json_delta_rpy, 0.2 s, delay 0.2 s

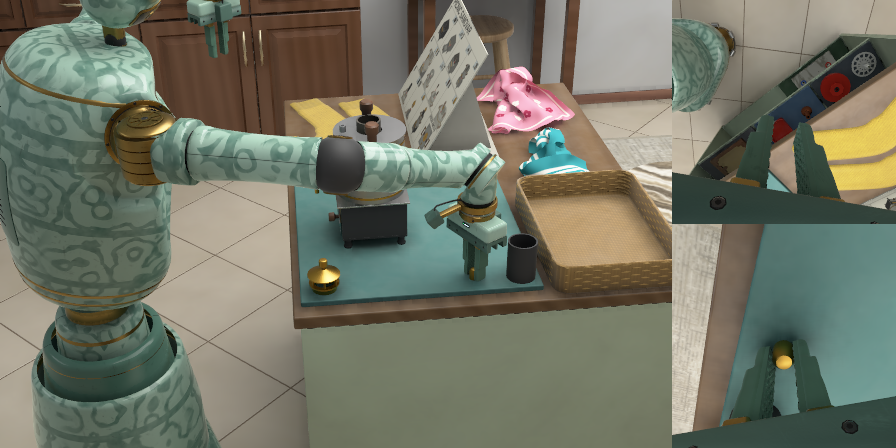R 628 -402 29, 1 2 -100, -17 99 2, 17. L 402 330 257, -1 0 -100, 95 32 -1, 19. Base. Camera -177 -1683 1024, 33 79 -51, 91 -41 -4

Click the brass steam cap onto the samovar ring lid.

{"right": {"position": {"x": -0.6, "y": 1.6, "z": 12.0}, "grip": 0.00}}
